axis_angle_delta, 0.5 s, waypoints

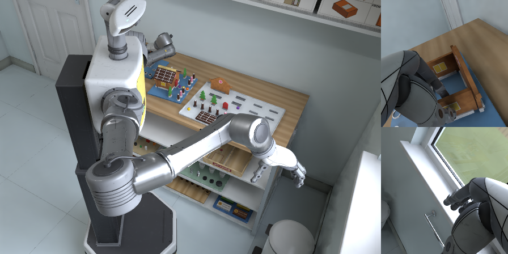R 543 -443 496, 0 0 -100, 100 0 0, 104, tips 9 -10 133, 25 112 135, 7 113 135, -11 113 131. L 106 887 64, 4 24 -97, 89 -44 -7, 7, tips 16 -34 134, 17 -67 136, 7 -47 74, -11 -43 68. Base. Camera 251 -1039 1265, 5 72 -69, 100 -3 4

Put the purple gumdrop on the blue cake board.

right position: 0.0 0.0 0.0; thumb: 0.0 0.0 0.0
left position: 0.0 0.0 0.0; gripper: 1.7; thumb: -0.1 0.7 0.0; index: 0.0 -0.7 0.0; middle: 0.0 0.1 0.6; ring: 0.0 0.0 0.3
base: 0.0 0.0 0.0
